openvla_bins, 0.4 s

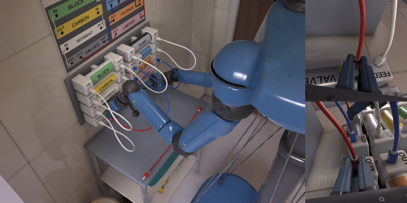R -64 -68 1402, -87 36 -35, -3 -73 -68, 13. L -203 65 1260, -51 53 68, -58 36 -73, 13. Base. Camera 1831, -5 -72 -70

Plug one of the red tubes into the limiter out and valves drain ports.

128 128 128 128 128 128 67 128 128 128 128 128 128 67 128 128 128
